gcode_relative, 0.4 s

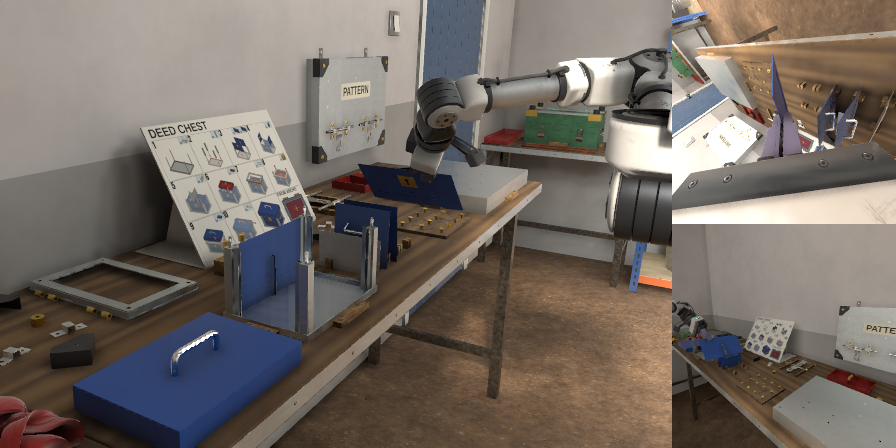R 646 -282 193, 31 -66 -68, 3 72 -69, 2. Base. Camera 224 868 445, 46 -84 -28, -88 -48 2

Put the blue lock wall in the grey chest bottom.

G91 G1 X8.9 Y52.1 Z78.8 A9.6 B0.5 C19.7 S0.0
